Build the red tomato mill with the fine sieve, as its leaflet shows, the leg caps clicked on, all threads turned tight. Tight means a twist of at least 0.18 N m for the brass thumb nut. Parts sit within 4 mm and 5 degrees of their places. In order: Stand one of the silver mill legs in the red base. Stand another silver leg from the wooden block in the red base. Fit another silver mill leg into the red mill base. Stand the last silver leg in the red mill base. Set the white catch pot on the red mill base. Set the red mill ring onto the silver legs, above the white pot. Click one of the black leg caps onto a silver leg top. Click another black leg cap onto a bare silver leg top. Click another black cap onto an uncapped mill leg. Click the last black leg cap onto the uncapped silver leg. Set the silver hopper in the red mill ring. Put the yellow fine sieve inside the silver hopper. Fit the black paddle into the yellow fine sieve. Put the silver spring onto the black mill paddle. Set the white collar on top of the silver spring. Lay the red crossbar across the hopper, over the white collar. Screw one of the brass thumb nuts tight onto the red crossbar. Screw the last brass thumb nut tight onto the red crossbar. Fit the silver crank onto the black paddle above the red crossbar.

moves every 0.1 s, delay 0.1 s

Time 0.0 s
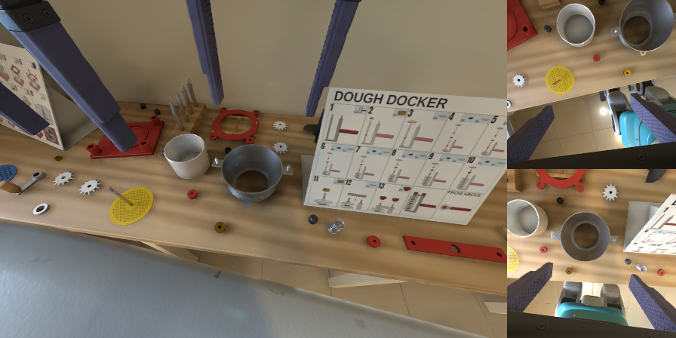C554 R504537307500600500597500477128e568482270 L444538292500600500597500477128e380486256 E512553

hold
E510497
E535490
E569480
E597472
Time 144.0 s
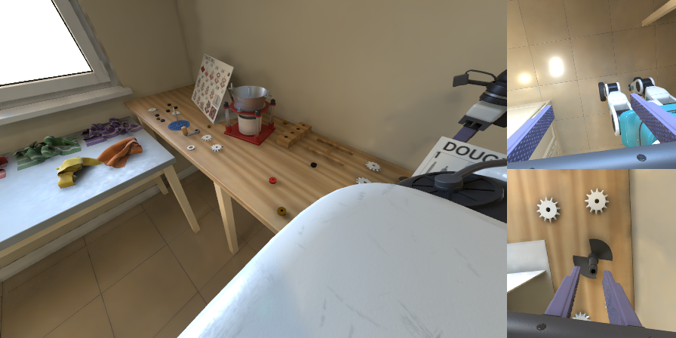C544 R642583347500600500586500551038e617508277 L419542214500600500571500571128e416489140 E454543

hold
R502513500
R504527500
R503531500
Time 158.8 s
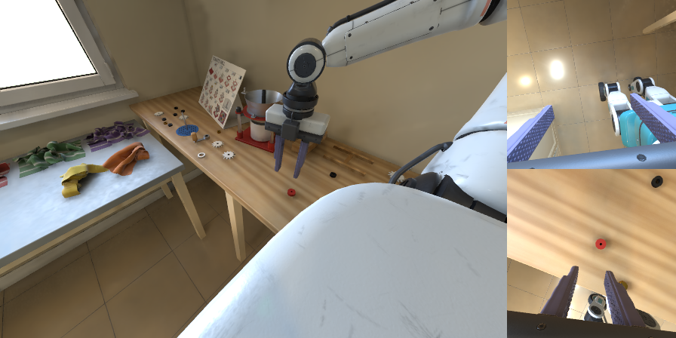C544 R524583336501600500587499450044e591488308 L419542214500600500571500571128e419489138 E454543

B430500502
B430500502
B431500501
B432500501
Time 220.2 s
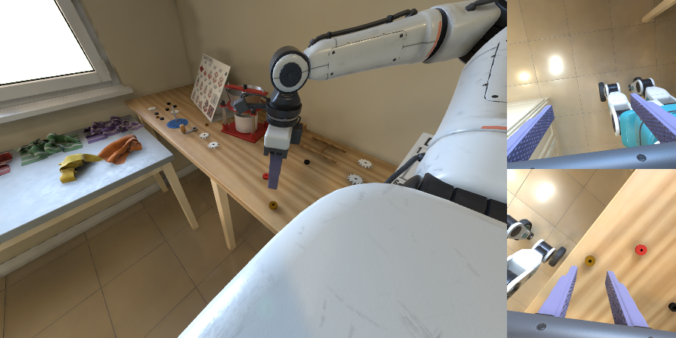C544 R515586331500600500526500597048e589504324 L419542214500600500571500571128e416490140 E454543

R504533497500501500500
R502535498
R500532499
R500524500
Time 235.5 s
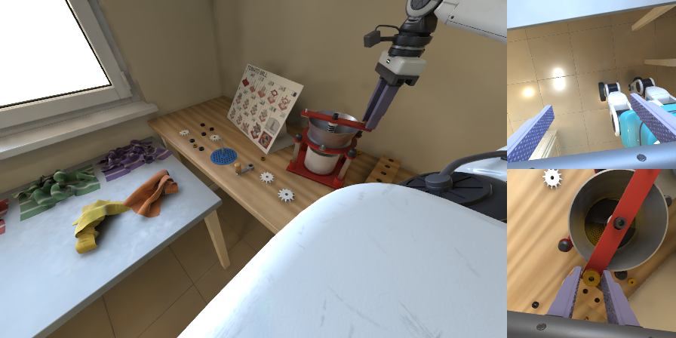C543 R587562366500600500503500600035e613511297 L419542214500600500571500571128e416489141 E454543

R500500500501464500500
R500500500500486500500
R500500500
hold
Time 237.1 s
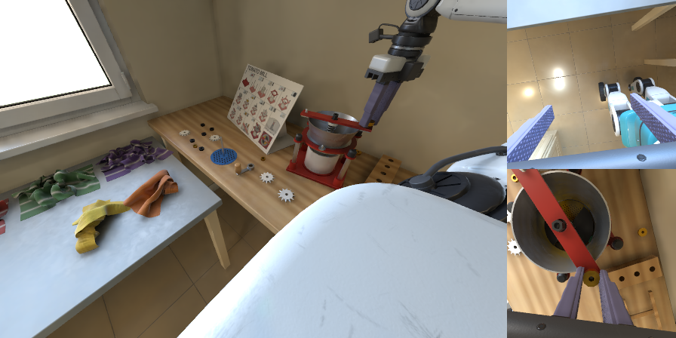C543 R587562366500600501599500510025e608498293 L419542214500600500571500571128e416489141 E454543

R500501500500555500500
R500501500500555501500e489482497
R499501500500555501500e490485498
R499501500500554500500e495493499
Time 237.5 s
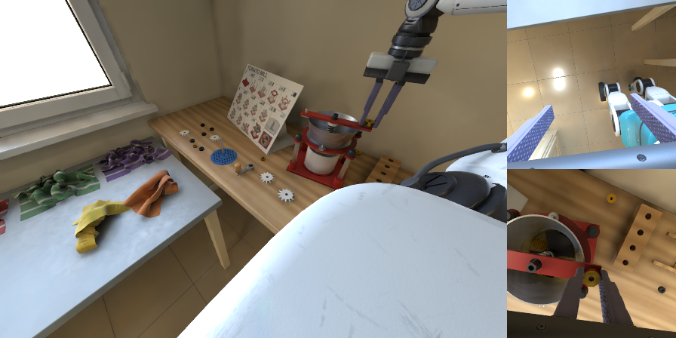C543 R587563366500600500574500432025e604492292 L419543214500600500571500571128e416490141 E454543

R500501500500554500500e500500500
R500501500500555501500e501502500
R499501500500555501500e500501500
R499501500500554500500e501501500
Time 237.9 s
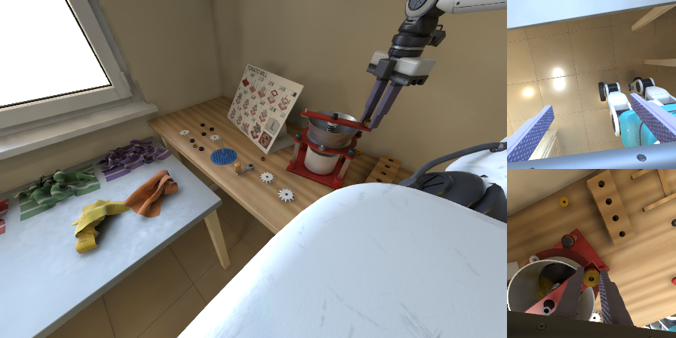C543 R587562365500600500499500400025e603491292 L419542214500600500570500571128e416490141 E454543

R499501501500554500500e499498500
R499501501500553501500
R499501500500536500500
R499501500500514500500
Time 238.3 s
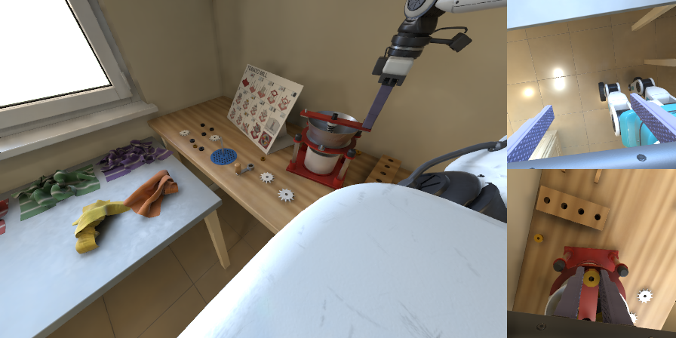C543 R587563366500600500434500425025e601488292 L419542214500600500571500571128e416490141 E454543

hold
hold
R500500501500500500510
hold
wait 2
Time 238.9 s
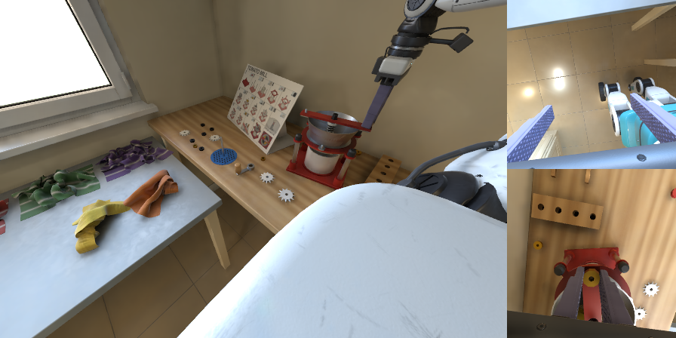C543 R587562366500600500432500427025e601488292 L419542214500600500571500571128e416490141 E454543

hold
hold
R500500499500491500500
R500500500500470500500
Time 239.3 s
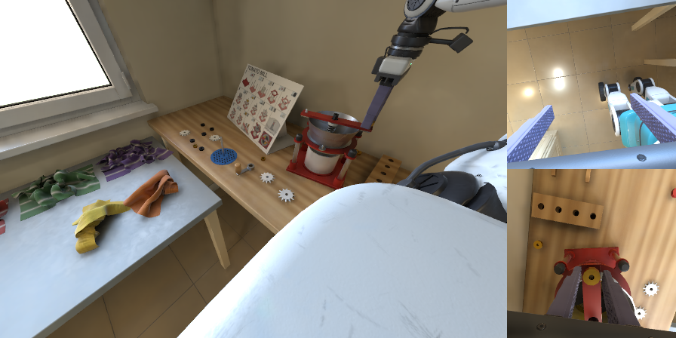C543 R587563366500600500433500426035e602489292 L419542214500600500571500571128e416490140 E454543

R500500500500452500500
R500500500500446500500
R500500500500446500500
R500500500500446500500
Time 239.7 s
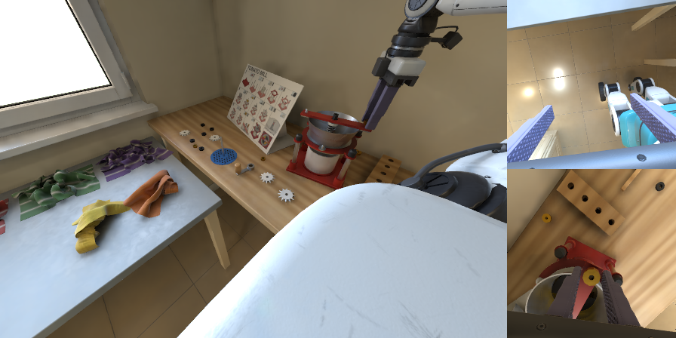C543 R587562366500600500498500400035e607497293 L419542214500600500571500571128e416490140 E454543

R500501500500445500500e507514503
R500501500500445500500
R500500500500446500500
R501500500500446499500
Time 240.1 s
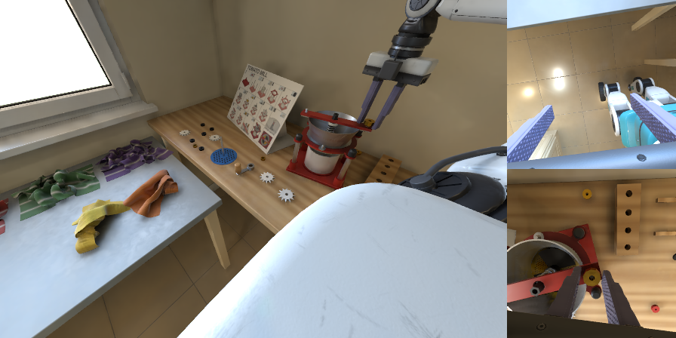C543 R587562366499600500573501431035e611503294 L419542214500600500571500571128e416490141 E454543

R501500500500445499500
R499500500500445500500
R500500500500446500500
R500500500500446500500
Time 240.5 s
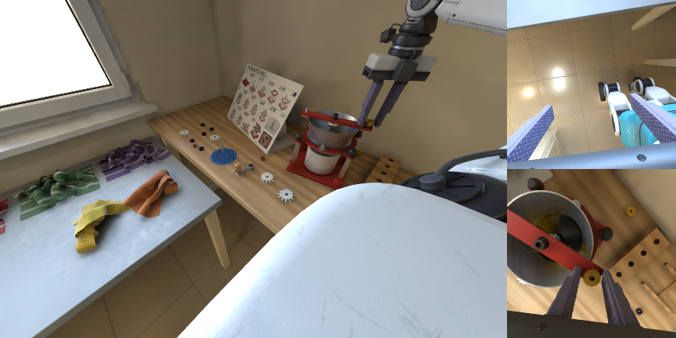C543 R587562366499600500600501508035e613510296 L419542214500600500571500571128e416490140 E454543

R500500500500445500500
R500500500500445499500e500501501
R500500500501446499500e499495498
R500500500500446500500
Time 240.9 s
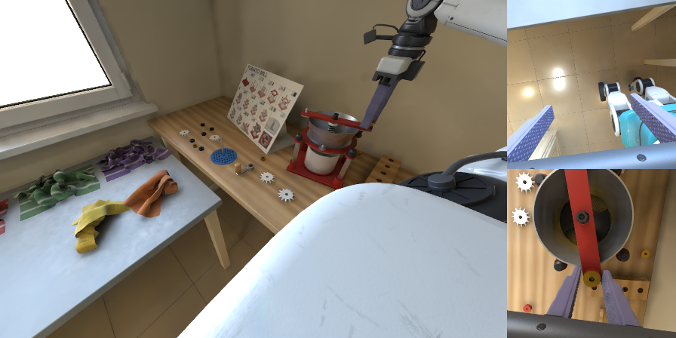C543 R587562366500600500561500579035e613511297 L419542214500600500571500571128e416490140 E454543

R500500500500445500500e499497500
R500500501500445500500
R500500500501454500487
R500500500501475500500
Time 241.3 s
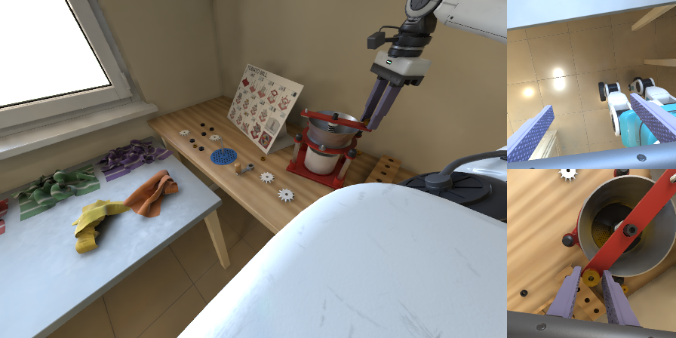C543 R587562366499600500483500599035e613512297 L419542214500600500571500571128e416490141 E454543

hold
hold
hold
hold
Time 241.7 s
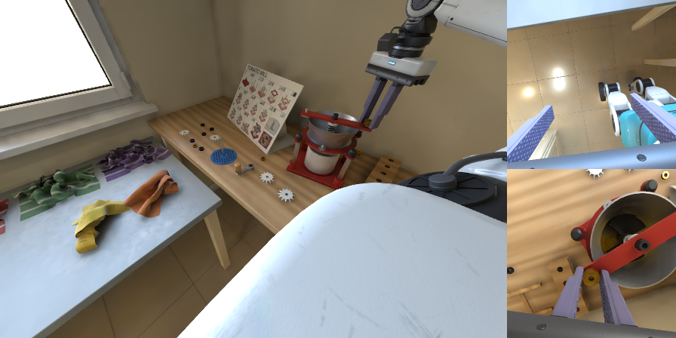C543 R587562366500600501470499596027e613513297 L419542214500600500571500571128e416490141 E454543

R500500500500509500500
R500500500500530500493
R500500500500548500504e497488497
R500500500500554500500
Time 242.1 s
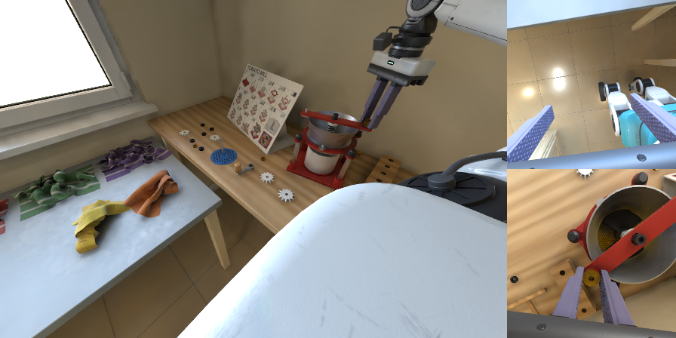C543 R587563366500600501501499600027e613510296 L419542214500600500571500571128e416489141 E454543

R500500500500554501500
R500500500500554501500
R500500500499555500500e494485497
R500500500499555500500
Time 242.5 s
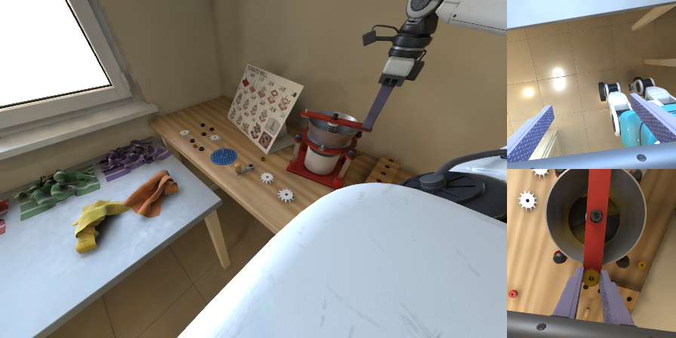C543 R587563366500600501575500567027e611504295 L419543214500600500571500571128e416490141 E454543

R499500500500555501500
R500500500500555501500
R500500500500554501500e491483497
R500500500500554500500
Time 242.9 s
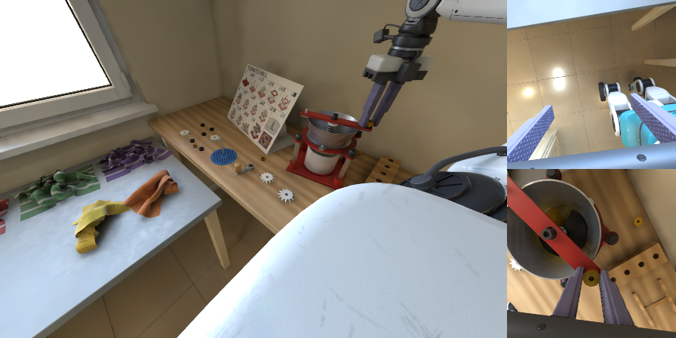C543 R587563366500600501599500489027e608498293 L419542214500600500571500571128e416490141 E454543

R499500500500555500500
R500500500500555501500
R500500500500555501500e494492499
R500500500500554501500e498498500
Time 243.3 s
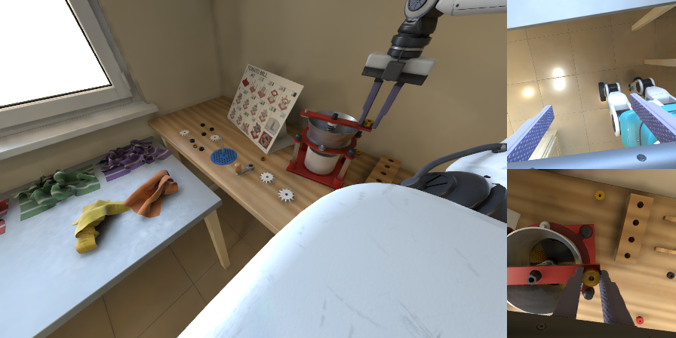C543 R587563366500600500558500419027e604492292 L419542214500600500571500571128e416490141 E454543

R500500500500554500500e498498500
R500500500500555500500e500500500
R499500500500555501500e502502500
R499500500500555501500e500499500
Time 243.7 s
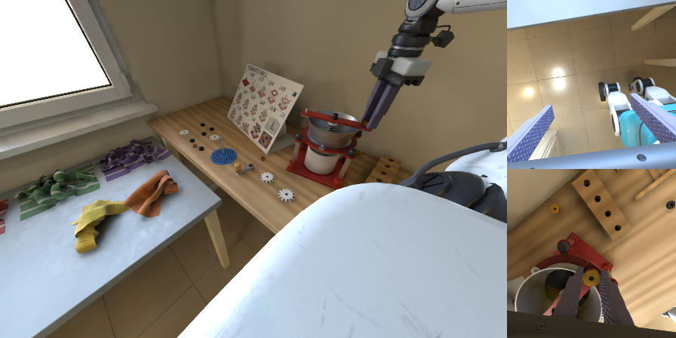C543 R587563366500600500479500402027e604491292 L419542214500600500571500571128e416489141 E454543

R500500500500546500500
R500500500500524500500
R500500500500507500500
hold
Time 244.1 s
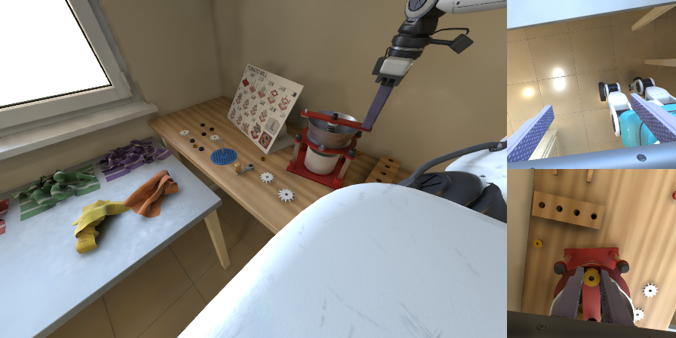C543 R587563366500600500432500426027e602490292 L419542214500600500571500571128e416490141 E454543

hold
R500500500500500500510
R499500500500500500508
hold
hold
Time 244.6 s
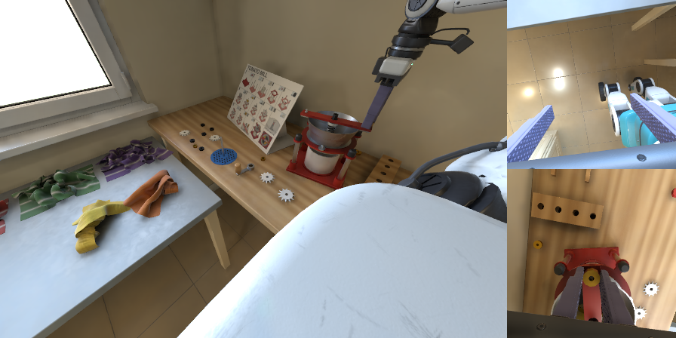C543 R587563366500600500432500427037e602490292 L419542214500600500571500571128e416490140 E454543

hold
hold
R501500500500491500500
R501500500500469500500
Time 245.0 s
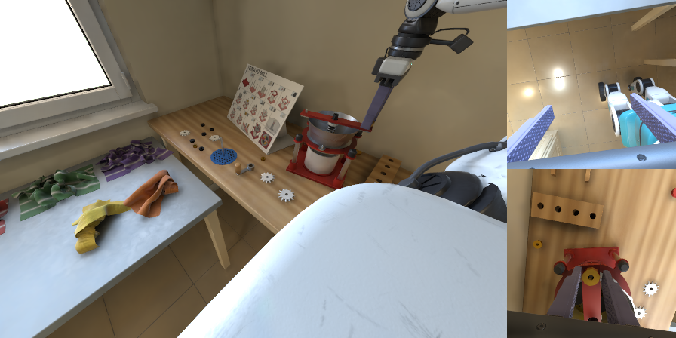C543 R587563366500600500436500423035e603490292 L419542214500600500571500571128e416490140 E454543

R500500500500451500500
R500500500500445500500
R500500500500444500500
R500500500500444499500
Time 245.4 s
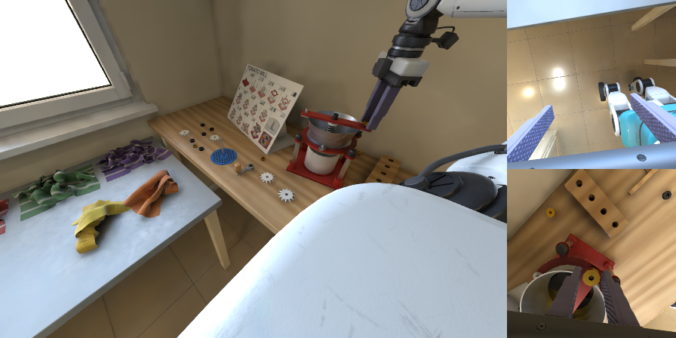C543 R587563366499600500510500401035e608498293 L419542214500600500571500571128e416490140 E454543

R500500500500445499500
R500501500500445500500
R500500500500444500500
R500500500500444499500
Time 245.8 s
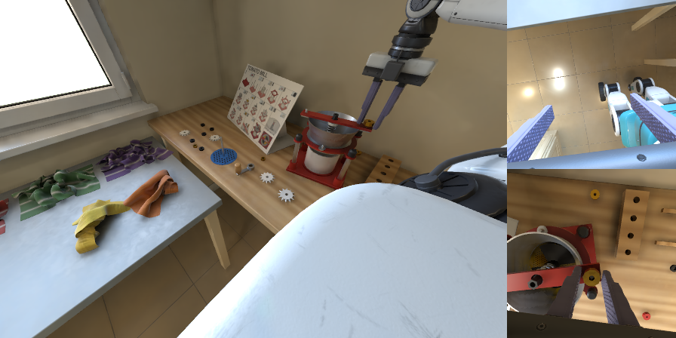C543 R587563366499600501582501442035e611506295 L419542214500600500571500571128e416490140 E454543

R499500500500444499500
R500500500500444500500
R500500500500444500500
R500500500500444499500e501507503
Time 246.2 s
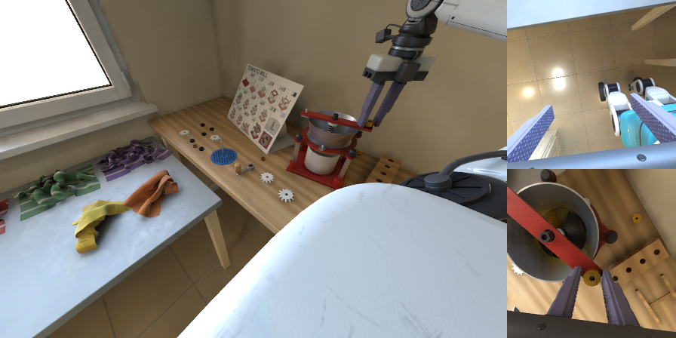C543 R587563366499600501597500524035e613511297 L419542214500600500571500571128e416490140 E454543

R500501500500444499500e499497500
R500500500500445500500
R500500500500445500500e501503501
R500500500500444500500e499497499
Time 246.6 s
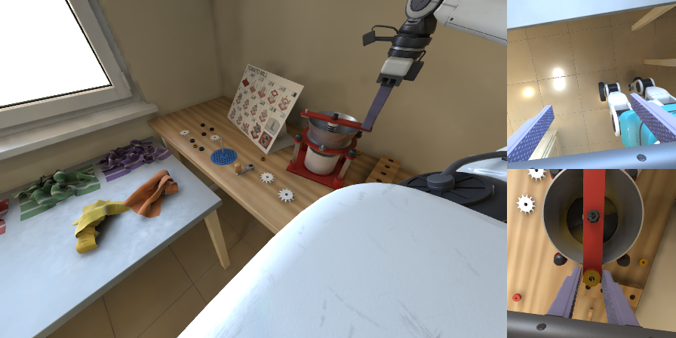C543 R587563366499600500546500589035e613512297 L419543214500600500571500571128e416490141 E454543

R500500500500444499500
R500500500501444500500e501503501
R500500500500444500500e500498498
R501500500500444500500
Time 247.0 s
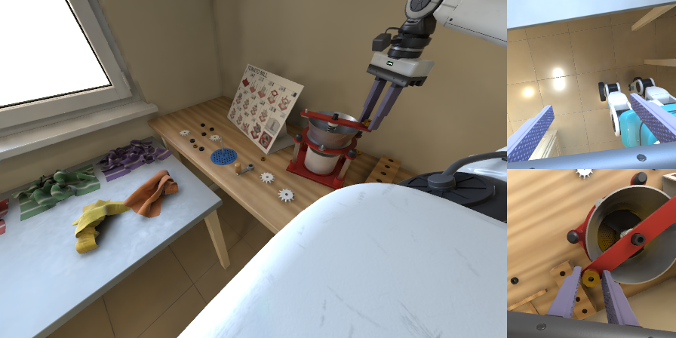C543 R587563365500600500462500593035e613511297 L419542214500600500571500571128e416490140 E454543

R500500500500453500487
R500500500500475500500
R500500500500493500500
hold
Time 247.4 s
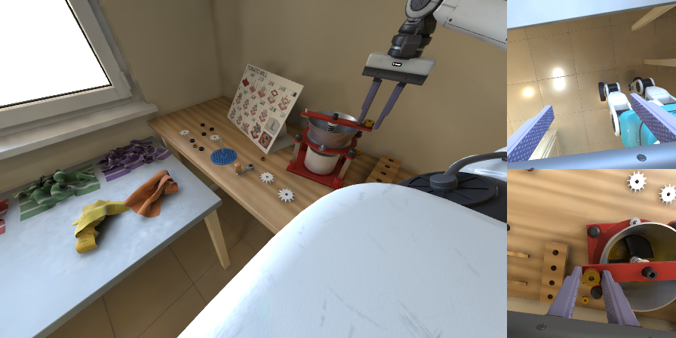C543 R587563365500600500427500568035e613513298 L419542214500600500571500571128e416490140 E454543

hold
hold
R500500500500509500500
R500500500500531500493e498491497
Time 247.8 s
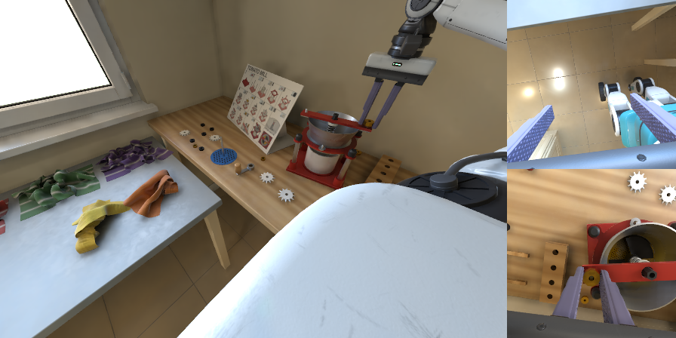C543 R587563366500600500431500572027e613513297 L419542214500600500571500571128e416490140 E454543

R500500500500549500504
R500500500500555500500
R500500500500555500500
R500500500500556500500
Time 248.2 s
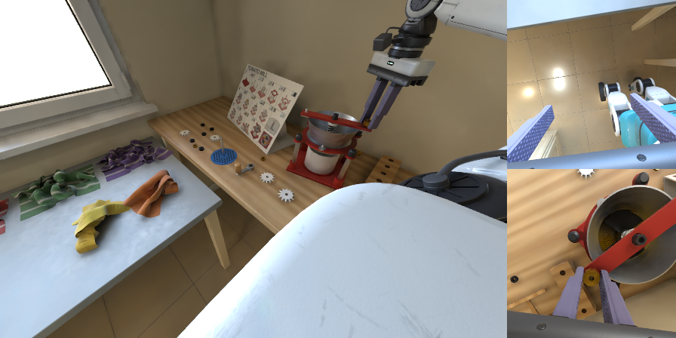C543 R587563366500600500502500600027e612508296 L419542214500600500571500571128e416490141 E454543

R500500500500556500500e495485496
R500500500500556500500
R500500500500556500500
R500500500500556500500e492484496
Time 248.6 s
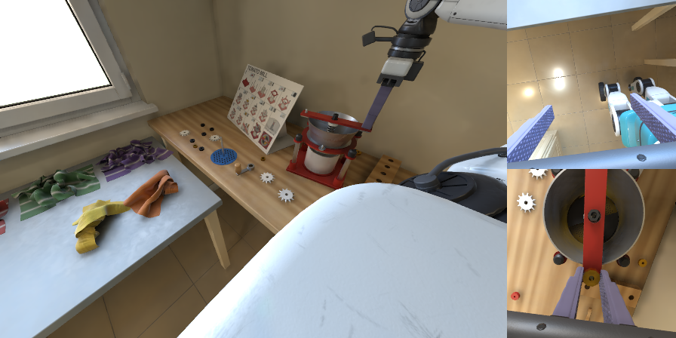C543 R587563366500600500577500564027e610502294 L419543214500600500571500571128e416490141 E454543

R500500500500556500500
R500500500500556500500
R500500500500556500500e489482497
R500500500500556501500
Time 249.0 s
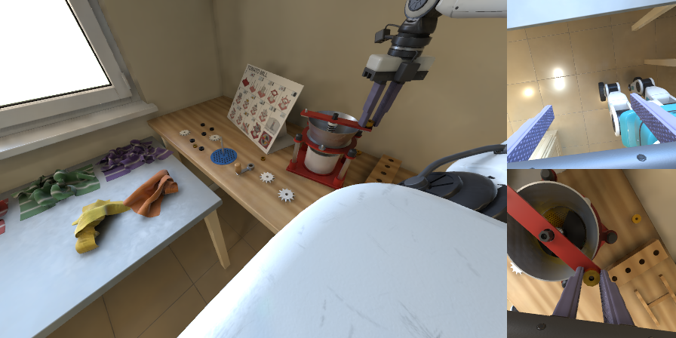C543 R587563366500600500599500483027e605494293 L419542214500600500571500571128e416489141 E454543

R500500500500556501500e494490499
R500500500500555500500e499498500
R500500500500555500500e499499500
R499500500500556500500e499500500
